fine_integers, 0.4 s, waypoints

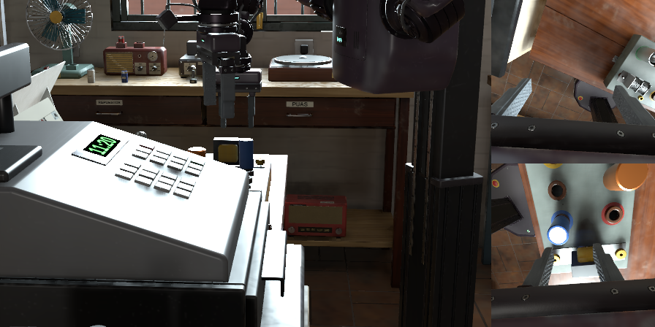R 340 -154 181, -1 1 -100, 93 -37 -1, 52. L 507 301 314, 0 0 -100, -2 -100 0, 110. Base. Camera 852 1579 561, -28 -92 -26, -96 29 0
33978,-15405,18098,-25941,-17524,-20,5195,50696,30117,31401,-31414,282,2,11000,0,0,0

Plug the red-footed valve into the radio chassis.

40953,-28275,17604,-26864,-16134,22,5195,50768,29915,31415,-31389,284,9,11000,-4,-1,1
